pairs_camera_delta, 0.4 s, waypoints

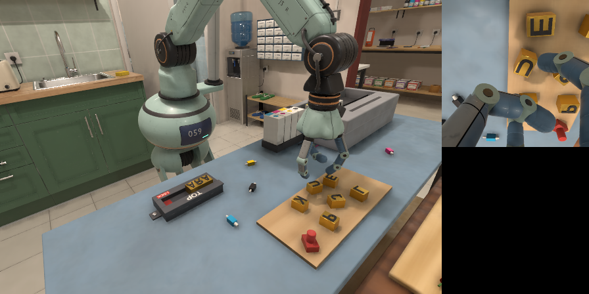R 222 48 546, 6 89 46, 19 44 -88, 48, tips 0 29 102, 30 17 146, -29 17 147. Base. Camera 371, -7 -89 -45

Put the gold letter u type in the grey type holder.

position x=+3 y=+30 z=+14 rotation rx=-0.5 ry=+0.1 rz=-0.1 thumb thumb_x=+0 thumb_y=+0 thumb_z=-1 index index_x=+1 index_y=+0 index_z=+0 middle middle_x=+0 middle_y=+0 middle_z=+0 | base forward=+0 left=+0 turn_left=+0.0
